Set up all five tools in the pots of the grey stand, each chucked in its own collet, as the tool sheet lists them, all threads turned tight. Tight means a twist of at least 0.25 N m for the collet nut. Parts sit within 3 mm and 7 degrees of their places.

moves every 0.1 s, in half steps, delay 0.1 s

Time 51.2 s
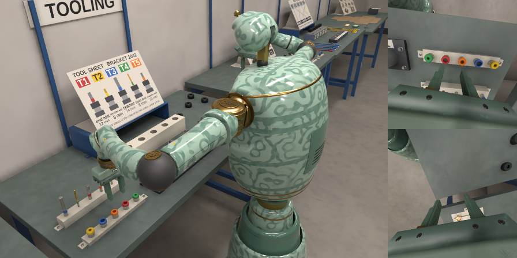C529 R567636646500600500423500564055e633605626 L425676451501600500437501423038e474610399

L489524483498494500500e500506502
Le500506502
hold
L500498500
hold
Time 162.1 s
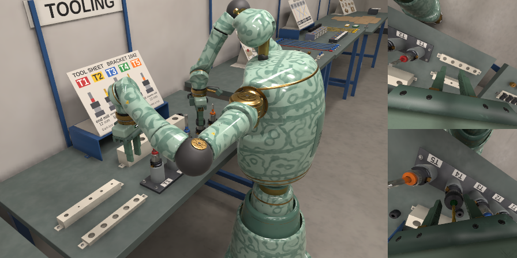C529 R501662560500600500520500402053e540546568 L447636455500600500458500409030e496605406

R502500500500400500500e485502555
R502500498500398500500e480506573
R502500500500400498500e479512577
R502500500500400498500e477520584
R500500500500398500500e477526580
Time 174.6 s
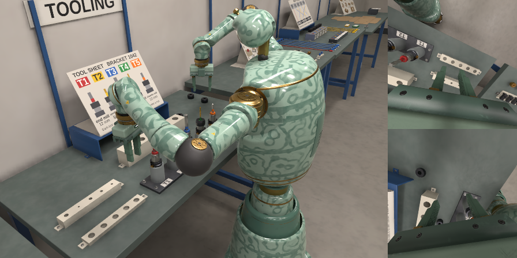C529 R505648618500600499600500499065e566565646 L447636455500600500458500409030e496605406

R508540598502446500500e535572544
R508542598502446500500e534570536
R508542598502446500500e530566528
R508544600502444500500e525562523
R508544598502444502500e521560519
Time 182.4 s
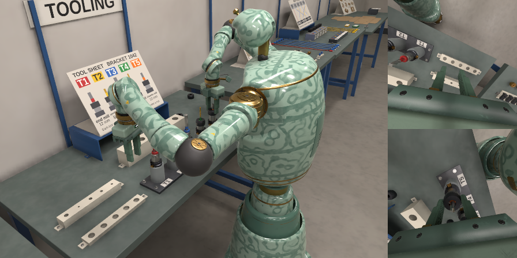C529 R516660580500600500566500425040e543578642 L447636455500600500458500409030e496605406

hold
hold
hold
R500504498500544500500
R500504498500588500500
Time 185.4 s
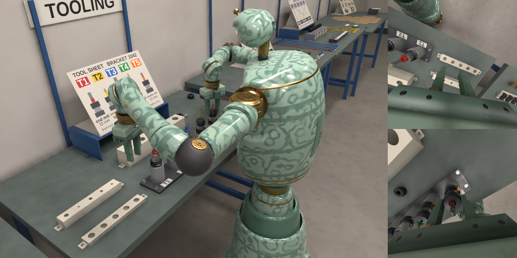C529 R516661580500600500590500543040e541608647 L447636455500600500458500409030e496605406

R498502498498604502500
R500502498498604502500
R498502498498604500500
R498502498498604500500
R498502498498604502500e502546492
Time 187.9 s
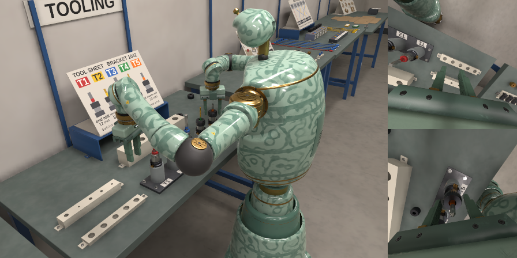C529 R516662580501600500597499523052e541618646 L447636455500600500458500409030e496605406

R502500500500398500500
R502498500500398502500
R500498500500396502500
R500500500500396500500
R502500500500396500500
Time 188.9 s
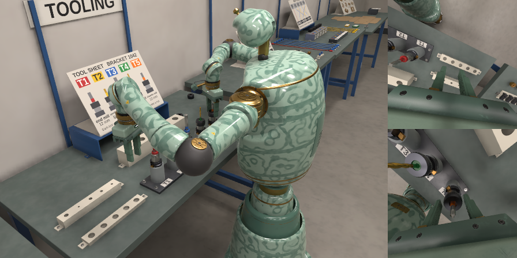C529 R516662579500600500446500584052e541603647 L447636455500600500458500409030e496605406

R502500500500398500500
R502498500500396500500
R500498500500396500500
R500500500500398500500
R502500500500398500500
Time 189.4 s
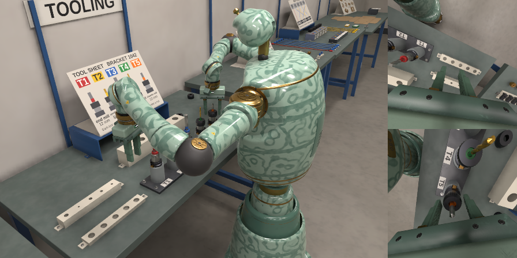C529 R516662579500600500400500491052e542595646 L447636455500600500458500409030e496605406

R502498500500396500500
R500498500500396500500
R500500500500396500500
R500500500500396500500
R502498500500398500500
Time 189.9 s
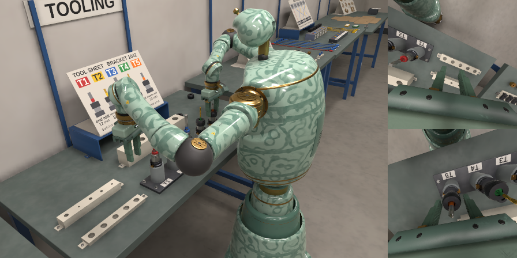C529 R516662579500600500446500416052e542590645 L447636455500600500458500409030e496605406

R502498500500396500500
R502500500500396500500
R500500500500402500500
R500498500500434500500
R500498500500466500500
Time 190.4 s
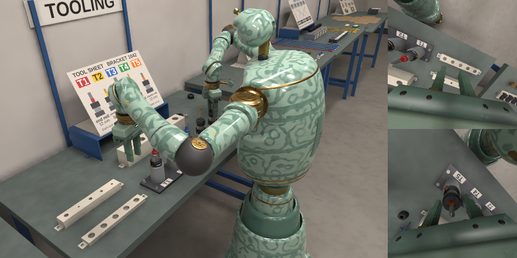C529 R516662579500600499537499407052e542585644 L447636455500600500458500409030e496605406

R502500502500478500500
R502500500500480500500
R500500500500480500500
R500498500502480502500
R502498500500480502500
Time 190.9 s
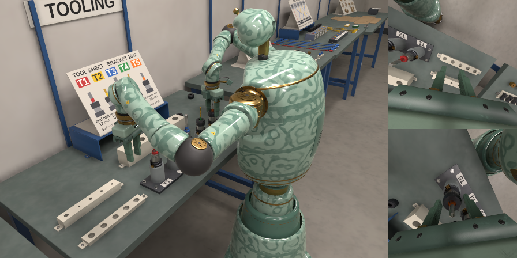C529 R516662580500600500558500419052e542583643 L447636455500600500458500409030e496605406

R502500500500478500500
R504502492500474498500e496432464
R502500496500480498500e503360416
R498496504500494502500e512392431
R498494506500502502500e508462473
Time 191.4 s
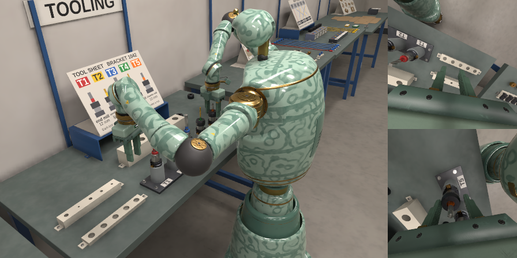C529 R516662579500600500572500430052e543564631 L447636454500600500458500409030e496605406

hold
R500500502500500500460
R500500498500500500460
R502498498500500500460
hold
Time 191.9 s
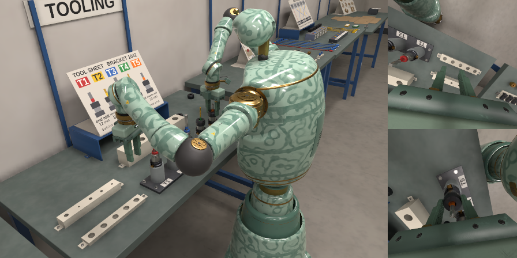C529 R516662580500600500571500430041e543563631 L447636455500600500458500409030e496605406

R500498500500506500500
R500498500500544500500
R500498500500584500500
R500498500500600500500
R500498500500604500500e502496500
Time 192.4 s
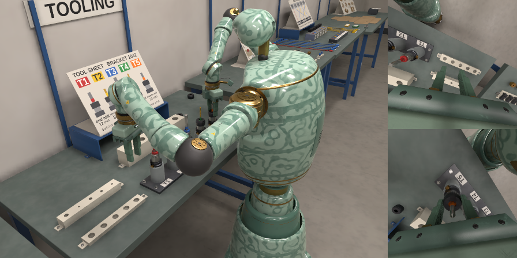C529 R516662580500600500535500406041e543564631 L447636455500600500458500409030e496605406

R500498500500604500500
R500498500500604500500
R500498500500604500500
R500498500500604502500
R500498500500604502500e502496498
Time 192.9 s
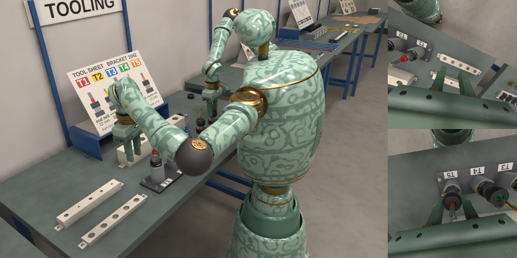C529 R516662580501600500440500420041e543564631 L447636455500600500458500409030e496605406

R500498500500604500500
R500498500500606500500
R500498500500606500500
R500498500500604502500e502498500
R502498500500602502500
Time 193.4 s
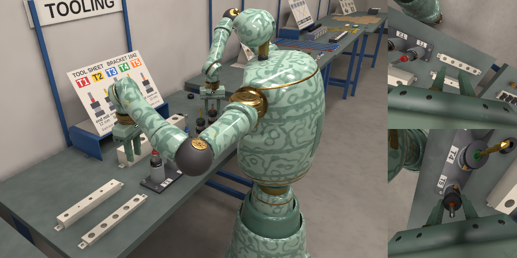C529 R516662580500600500402500518041e543564631 L447636455500600500458500409030e496605406

R500498500500604500500
R500498500500604500500e502496502
R502498500500604502500
R502498500500604500500
R500498500500604500500
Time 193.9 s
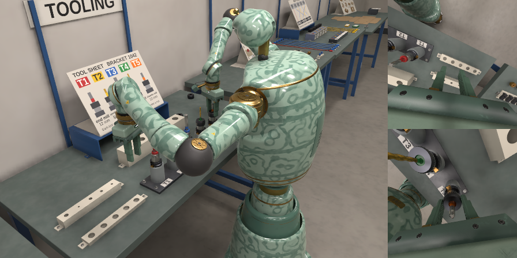C529 R516662580500600500462500593041e543564632 L447636455500600500458500409030e496605406

R502498500500602500500e500496496
R502498500500604500500
R502498500500606500500
R502498500500604500500
R502498498500602500500e500500498
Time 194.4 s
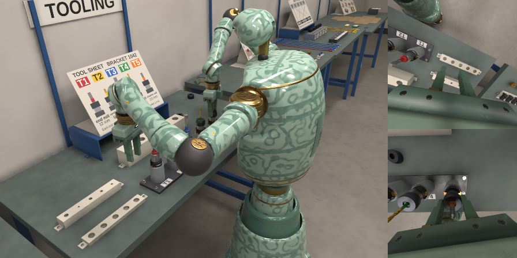C529 R516662580500600500558500582041e543564632 L447636455500600500458500409030e496605406

R502498498500604500500
R502498498500604500500
R500498498498604500500e500500500
R500498500498604500500
R500498500500604500500
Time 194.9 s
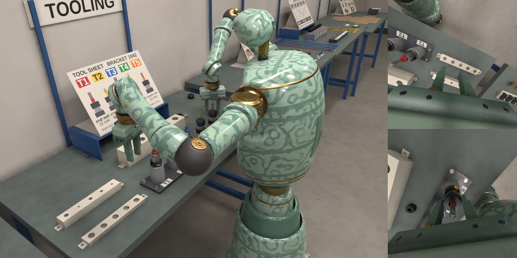C529 R516662580500600500600500495041e543564632 L447636455500600500458500409030e496605406

R502500496500594498500e497516510
R505500490500560498500e487590553
R502500494498532500500e491658587 Le500500500
R500500500496524500500e500656570
R500500502498522500500e500622536
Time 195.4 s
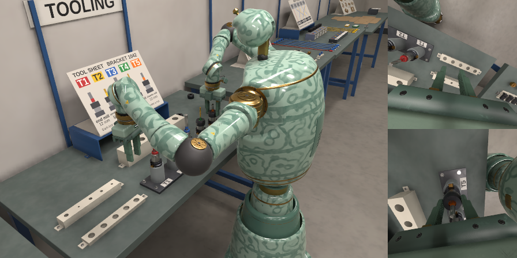C529 R516662579500600500582500443041e541590645 L447636455500600500458500409030e496605406

R500498498500520500500e499596520
R500498498498518500500e498580506
R500500500498518500500e500572502
R500500500498518500500e502564500
R500498498500520500500e500558498
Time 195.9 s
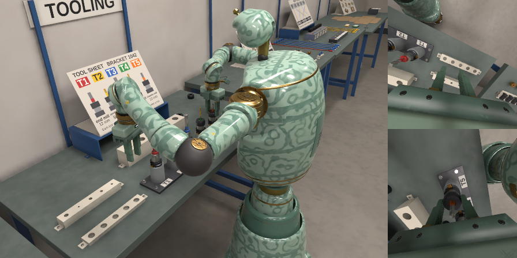C529 R516662580500600500572500430041e541608647 L447636455500600500458500409030e496605406

R500498498500520500500e498554492
R500498498498524500500
R500498498498552502500
R500498500500576500500
R500498498498556498500
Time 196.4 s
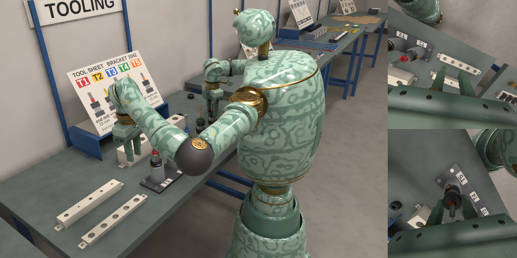C529 R516662580500600500534500406041e541634642 L447636455500600500458500409030e496605406

R500498498498520500500
hold
R500498498500500500500
hold
hold
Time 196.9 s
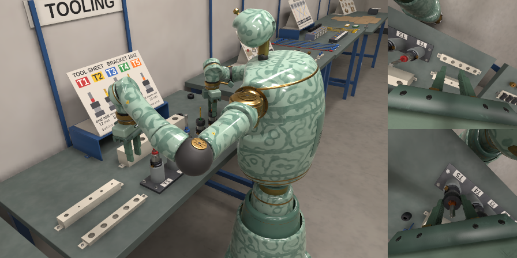C529 R516662580500600500525500403041e541636640 L447636455500600500458500409030e496605406

R500498500498500500512
hold
hold
hold
R502500500500494500500
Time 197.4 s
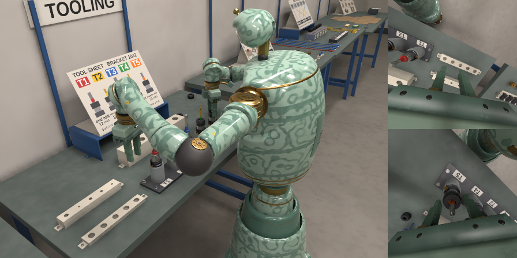C529 R516662580500600499525499403053e541636641 L447636455500600500458500409030e496605406

R502500498502458500500e496480508
R502500498502416500500e497460516
R502500500500398500500
R502500500500394500500e503450520
R502498500500394500500
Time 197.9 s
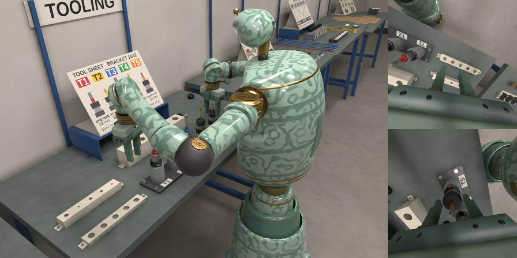C529 R516663580500600500584500446053e541627644 L447636455500600500458500409030e496605406

R502498500500394500500
R500498500500394500500
R500498500500394500500
R502500500500394500500
R502500500500394500500
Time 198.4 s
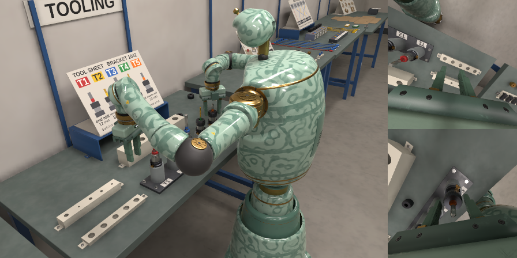C529 R516663580500600500589500545053e541616646 L447636455500600500458500409030e496605406

R500498500500392500500
R500498500500394500500
R502498500500394500500
R502498500500394500500
R500500500500394500500
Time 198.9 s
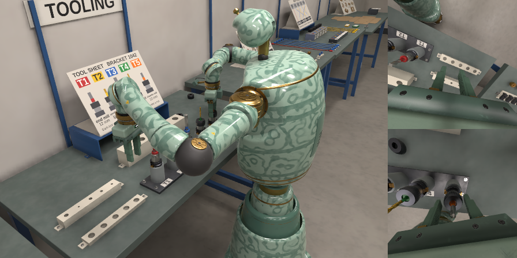C529 R516662579501600500507500600053e541607647 L447636455500600500458500409030e496605406

R500500500500392502500
R500498500500394500500
R502498500500394500500
R502498500500392500500
R500498500500394500500
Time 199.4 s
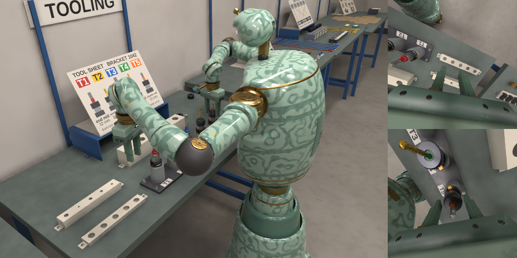C529 R516662579500600500424500565053e541601647 L447636455500600500458500409030e496605406

R500500500500394500500
R500500500500394500500
R502498500500392500500
R502498500500392500500
R502500500500394500500
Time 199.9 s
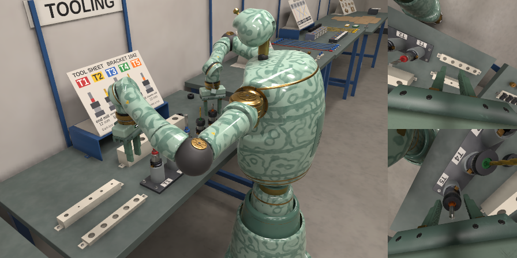C529 R516662579500600500405500467053e541594646 L447636455500600500458500409030e496605406

R500500500500394500500
R500498500500394500500
R500498500500394500500
R502498502500392500500
R502500502502392500500
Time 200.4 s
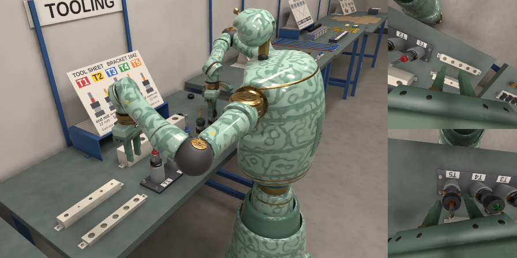C529 R516662579500600499479499402053e542588644 L447636455500600500458500409030e496605406

R500500500502394500500
R500498498500400500500
R502498500500436500500
R502500500500476500500
R500500500
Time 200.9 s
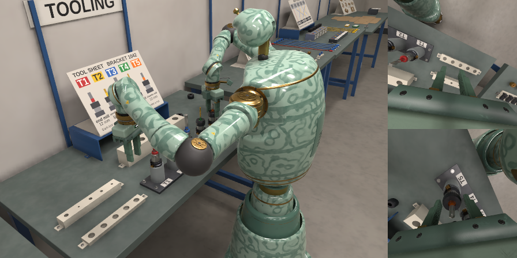C529 R516662580500600500557500418053e542583643 L447636455500600500458500409030e496605406

R500500500500500500460
R500498500500500500460
R502498500500502500460
R502498500500502500490
R502498500500504500490
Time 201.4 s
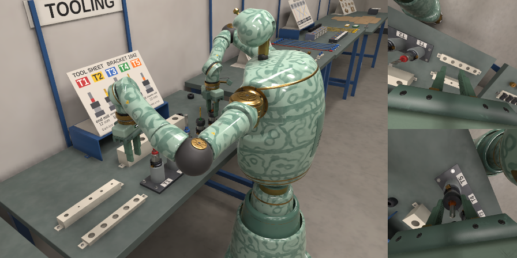C529 R516663580500600499557499418040e542583643 L447636455500600500458500409030e496605406

R502498500500538500490
R502498500500578500500
R502498500500598500500
R502498498500602500500
R502498498500600500500
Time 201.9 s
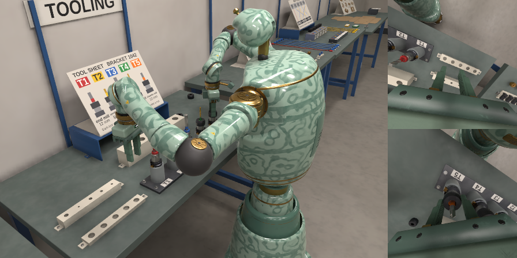C529 R516663580500600500490500400040e542587644 L447636455500600500458500409030e496605406

R502498498498598498500
R502500498498600500500
R502498498498602500500
R502498498498600500500
R502498498498600500500
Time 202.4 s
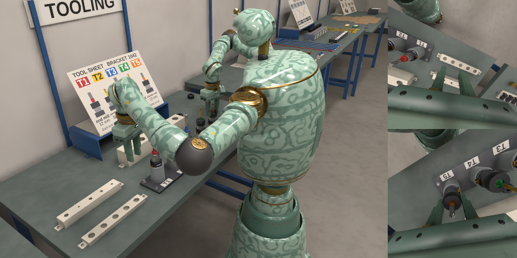C529 R516663580500600500418500443040e542591645 L447636455500600500458500409030e496605406

R500498498500600500500
R500498498500600500500
R500498498498602500500
R500500498498600500500
R500500498500600500500
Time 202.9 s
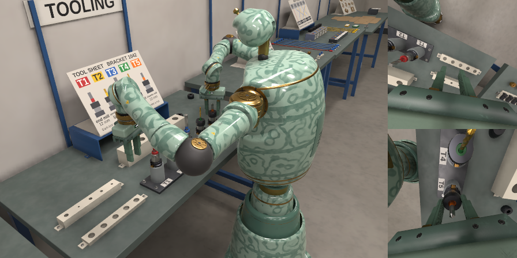C529 R516663580501600500407501536040e541598646 L447636455500600500458500409030e496605406

R500498498500600500500
R500498498498600500500
R500500498498600502500
R500500498500600502500
R500498498498600500500
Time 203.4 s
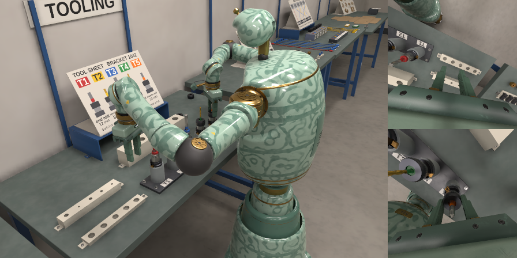C529 R516663580500600500476500597040e541604647 L447636455500600500458500409030e496605406

R500498498498600500500
R500498498498600500500
R500498498498600500500
R500498498498600500500
R498498498498600500500
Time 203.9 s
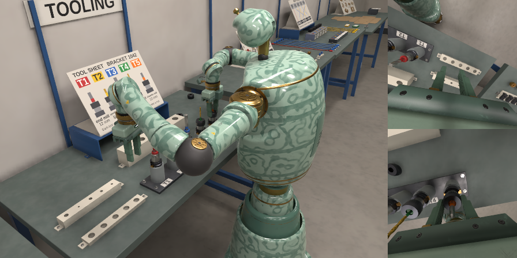C529 R516663580501600500574499568040e541614647 L447636455500600500458500409030e496605406

R498498498498600502500
R498498498498600502500
R500498498498600502500
R500498498498592502500
R498498498500578500500
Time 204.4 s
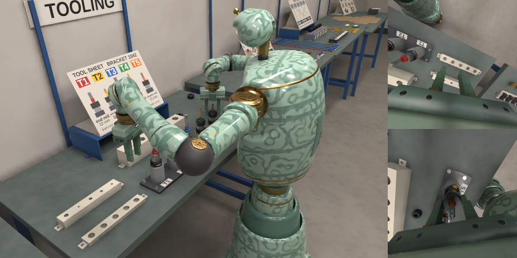C529 R516663580500600500598500480040e541622646 L447636455500600500458500409030e496605406

R498498498500548500500
hold
hold
R500498500500534502500
R500498500500562502500
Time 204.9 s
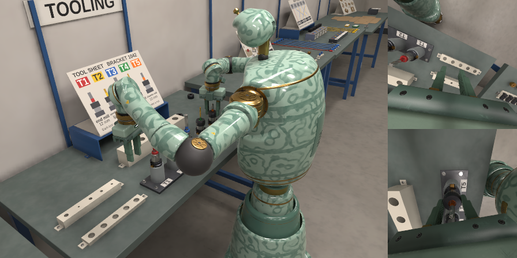C529 R516663580501600500590499457041e541624645 L447636455500600500458500409030e496605406

R500498500500546500500
R500498500500516500500
hold
hold
R500498500500534500500
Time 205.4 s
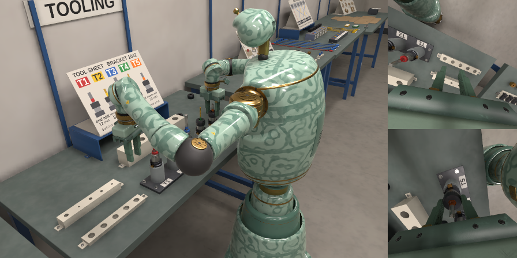C529 R516663580500600500576500435041e541626644 L447636455500600500458500409030e496605406

R500498500500562500500
R500500500500544500500
R502500500500516500500
hold
hold
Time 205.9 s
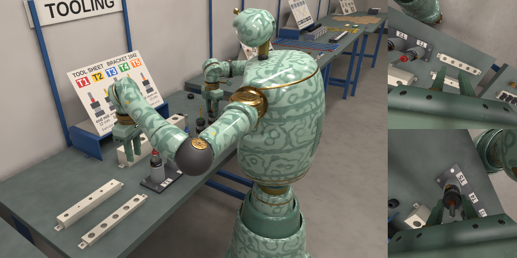C529 R516663580500600500553500415041e541629643 L447636455500600500458500409030e496605406

R502500500500532500500
R502500500500560500511
R502500498500544500500
hold
R500500500500502500500
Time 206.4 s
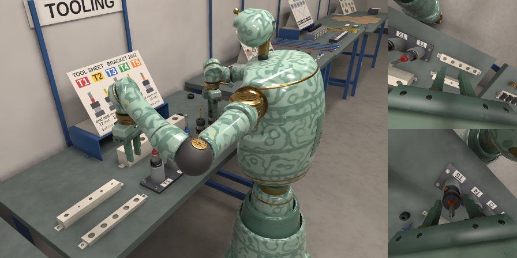C529 R516663579500600500527500404052e541636640 L447636455500600500458500409030e496605406

R500500502500492500500
R500498502500454500500e499476512
R502498500500414500500
R502500498500396500500
R500500500500394500500e501454516
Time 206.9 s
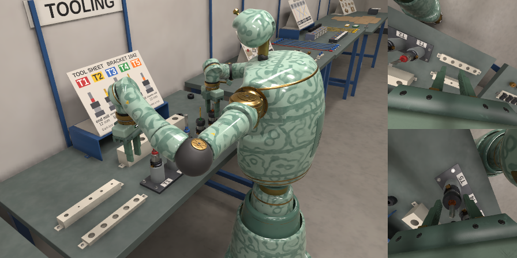C529 R516663579500600500574500432052e541631643 L447636455500600500458500409030e496605406

R502498500500394500500e501444518
R502498500500400500500
R502498500500440500500
R500498500
R500500500500498502500
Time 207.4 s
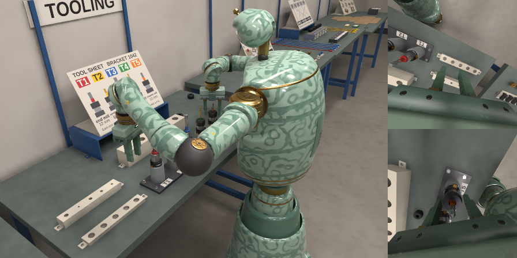C529 R516663579501600500600499494052e541621646 L447636455500600500458500409030e496605406

R500500500500500502460
R502500500500500500460
R502498500500500500460
R500498500500502500490
R500498500500508500490
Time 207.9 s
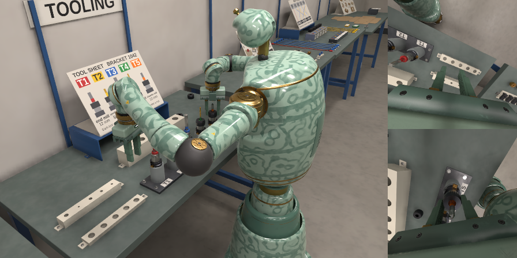C529 R516663580500600500600500494040e541621646 L447636455500600500458500409030e496605406

R500498500500546500490
R500498500500588500500
R498498500500606500500
R500500500500608500500
R500500500498610500500e501542488
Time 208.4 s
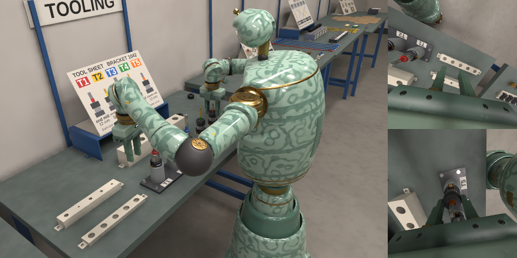C529 R516663579500600500569500428041e541628644 L447636455500600500458500409030e496605406

R500500500498602500500
R502500500500562498500
R502502498500522498500
hold
hold
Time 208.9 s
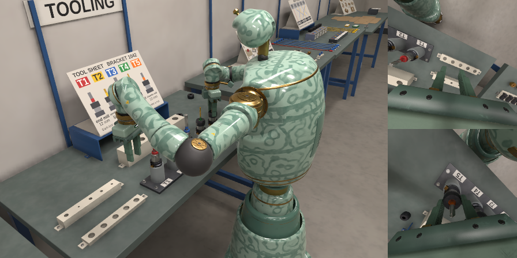C529 R516663580500600500527500404041e541636641 L447636455500600500458500409030e496605406

R502502498500500500518
hold
hold
hold
R502496500
R500480500
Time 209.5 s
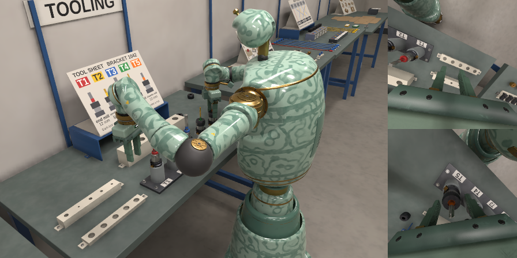C529 R516663579500600500527500404059e541637640 L447636455500600500458500409030e496605406

R500460500500498500500
R502440500500488500500
R502424500500478500500e478430507
R502420500500474500500e483418509
R502426502500476500500e490422509
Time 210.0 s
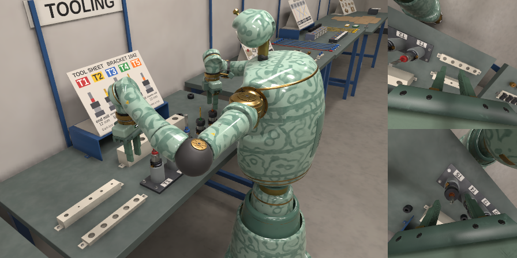C529 R516650579500600500535500406059e537626641 L447636455500600500458500409030e496605406

R500442502500482500500
R500460500500486500500
R502480500
hold
R500498500
